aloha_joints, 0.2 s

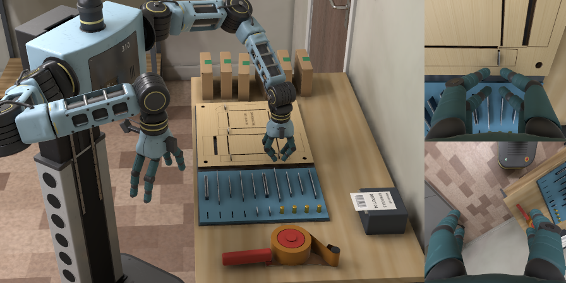R joints 118 60 -102 109 -73 98 138, 437 -254 1169, 0 0 -100, 0 100 0, 112, tips 19 -66 131, 19 66 131, -19 66 131, -19 -66 131. L joints 78 66 -110 95 -99 59 67, 437 358 852, 0 0 -100, 83 56 0, 15, tips 19 15 131, 19 -16 131, -19 -14 131, -19 14 131. Torso joints 782. Base. Camera 1151 -1137 2056, -44 69 -57, 85 53 -2
[1.354, 1.149, -1.920, 1.665, -1.734, 1.034, 1.178, 0.13, 0.019, 0.015, 0.131, 0.019, -0.016, 0.131, -0.019, -0.014, 0.131, -0.019, 0.014, 0.131, 2.057, 1.052, -1.773, 1.896, -1.273, 1.706, 2.411, 1.00, 0.019, -0.066, 0.131, 0.019, 0.066, 0.131, -0.019, 0.066, 0.131, -0.019, -0.066, 0.131, 0.782, 0.000, 0.000, 0.000]

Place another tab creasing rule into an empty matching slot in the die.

[1.359, 1.002, -1.891, 1.670, -1.755, 1.088, 1.331, 0.13, 0.019, 0.016, 0.131, 0.019, -0.016, 0.130, -0.019, -0.015, 0.131, -0.019, 0.015, 0.130, 2.057, 1.051, -1.773, 1.894, -1.274, 1.705, 2.409, 1.00, 0.019, -0.066, 0.131, 0.019, 0.066, 0.131, -0.019, 0.066, 0.131, -0.019, -0.066, 0.131, 0.782, 0.000, 0.000, 0.000]
